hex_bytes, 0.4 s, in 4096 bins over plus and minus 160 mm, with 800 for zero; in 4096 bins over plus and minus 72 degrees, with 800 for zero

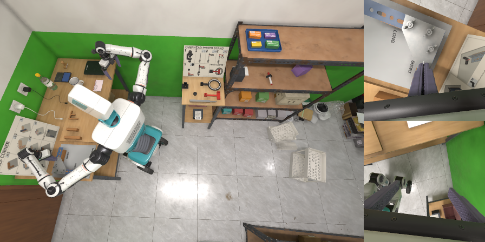R -529 1129 839, 0 100 0, 42 0 91, 128. L -976 1331 170, 0 100 0, -90 0 -45, 3. Base. Camera 1425, 1 94 35, 100 -1 0

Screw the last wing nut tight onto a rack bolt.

800800800800800800000802801874802800816FFF800800800
